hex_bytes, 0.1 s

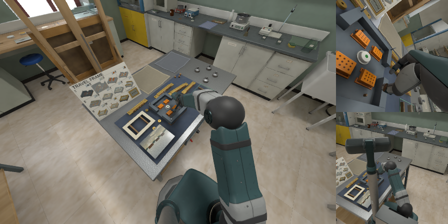R 72 679 580, 21 94 28, -53 -13 84, 19, tips 15 23 124, 16 71 125, 7 43 74. Base. Head 41 55. Camera 771, 0 82 57, 100 0 0

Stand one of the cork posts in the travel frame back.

78085E82981B8E298ACD6800800800800800800800800800800800800800800
